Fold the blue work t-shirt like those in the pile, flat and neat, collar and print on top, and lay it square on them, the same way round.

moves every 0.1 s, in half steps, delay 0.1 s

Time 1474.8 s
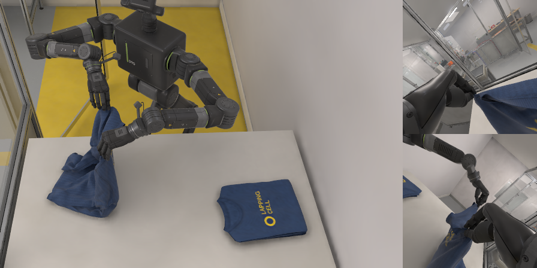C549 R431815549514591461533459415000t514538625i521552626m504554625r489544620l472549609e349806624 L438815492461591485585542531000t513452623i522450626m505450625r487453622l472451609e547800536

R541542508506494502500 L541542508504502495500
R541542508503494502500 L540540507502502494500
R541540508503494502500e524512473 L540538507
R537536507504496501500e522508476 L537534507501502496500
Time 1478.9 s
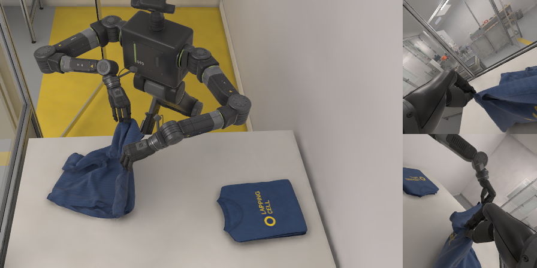C549 R449833551515594469542466416000t514538625i521552626m504554625r489544620l472549609e359813614 L456833494467594489589534530000t513452622i522450626m505450625r487453622l472451609e559804546

R446502503500510500500 L427500499499510502500 B492506523
R448492504500510500500 L426490500499510502500 B492506523
R449496505500510500500 L429496503500508500500 B493506523
R450498504500510500500 L432498502500508500500 B493505522
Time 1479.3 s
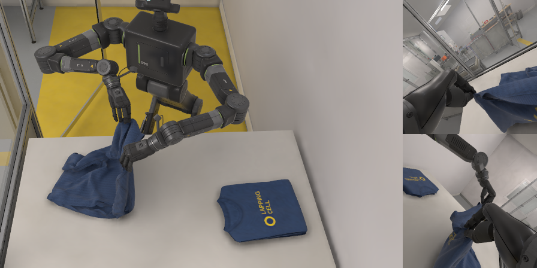C549 R449834551515594469542466416000t514538625i521552626m504554625r489544620l472549609e359814614 L456833494467594489589535530000t513452622i522450626m505450625r487453622l472451609e558806548

R453500503500508500500e477494535 L436498500498508499500 B493505520
R456498503500508500500 L440498501497508500500 B494505518
R459498502499508502500 L444496502499508502500 B495505517
R464500501500508500500 L450500501500508500500 B495504516
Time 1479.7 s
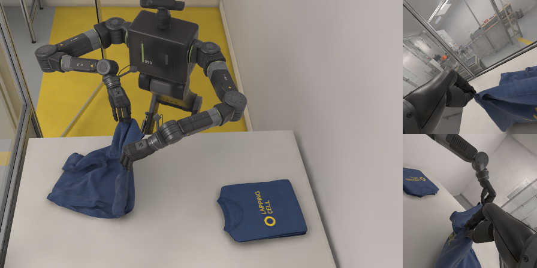C549 R449833551515594469542466416000t514538625i521552626m504554625r489544620l472549609e360813615 L456833494468594489589534530000t513452622i522450626m505450625r487453622l472451609e556805551

R467498501500506500500 L456498500500506500500 B495504515
R472496504500506500500 L462496502500504500500 B496503512
R478498504 L469496502499504502500 B497503510
R482498502500504500500 L474498501 B497502508
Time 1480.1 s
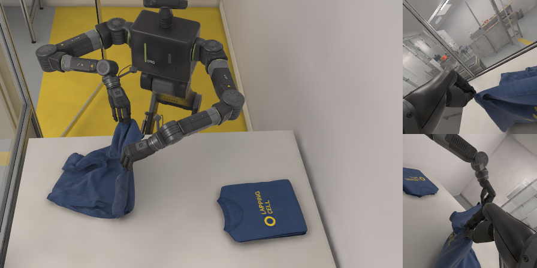C549 R449834551515594469542466416000t514538625i521552626m504554625r489544620l472549609e360814616 L456833494467594489589534530000t513452622i522450626m505450625r487453622l472451609e553806554

R487498501 L483500500500502500500 B498501506
R493498503 L489498502 B499501503
hold
hold
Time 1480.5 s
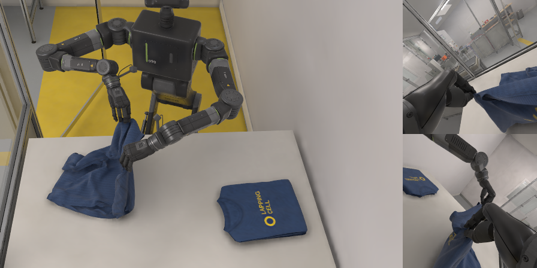C549 R449834551515594469542466416000t514538625i521552626m504554625r489544620l472549609e360814617 L456834494467594489589535530000t513452622i522450626m505450625r487453622l472451609e552807555

hold
hold
hold
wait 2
R508504503 L508504503
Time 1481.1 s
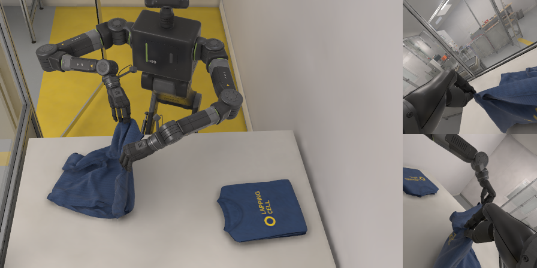C549 R449834551515594469542466416000t514538625i521552626m504554625r489544620l472549609e360814617 L456834494467594489589535530000t513452622i522450626m505450625r487453622l472451609e552807555

R518512506502498501500 L516514505
R531524508503496502500 L530524507501500498500
R543534506503496502500 L541532508501502496500
R551544508505496504500 L553544509501502496500
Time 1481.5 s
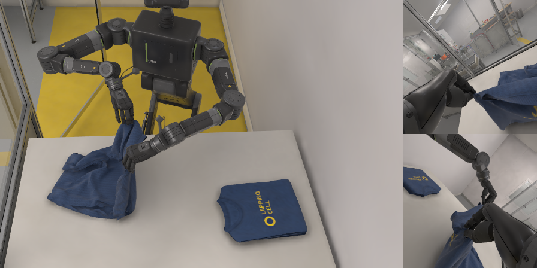C549 R453837552515594471543467416000t514538625i521552626m504554625r489544620l472549609e362815615 L459837495468594489589534530000t513452622i522450626m505450625r487453622l472451609e555808555

R560552509506494505500 L557552509501502496500
R565554510506494505500 L563556509502502497500
R566556511506494505500 L563556509502502497500
R563554511508494503500 L562556510502502494500e540520517
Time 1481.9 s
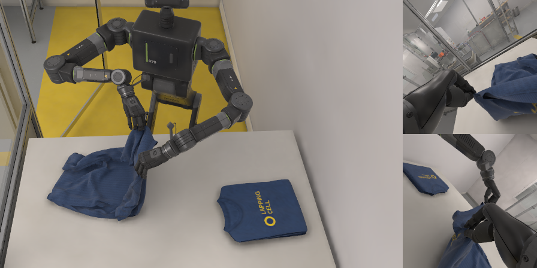C549 R465848553513596475547472416000t514538625i521552626m504554625r489544620l472549609e370821606 L471848496470595491590531529000t513452622i522450626m505450625r487453622l472451609e563814558

R563556511508494503500e549528464 L562554510502502494500e539518518
R560554509505494504500e551526468 L559554511502502494500e536520519
R559554511505494504500e552528469 L559554511501502496500e532524521
R559554511506494505500 L557554509501502496500e530522519
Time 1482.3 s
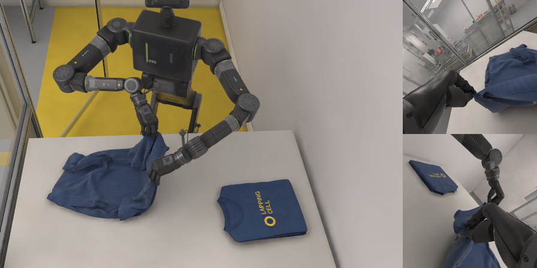C549 R477860555511597480551477417000t514538625i521552626m504554625r489544620l472549609e380826599 L484859498474596492592527528000t513452622i522450626m505450625r487453622l472451609e571818562

R559554511508494503500 L559554508501502496500
R560554509505494504500 L557554509502502494500
R557554509503496502500 L557554509
R557552509503496502500 L556552508501502496500
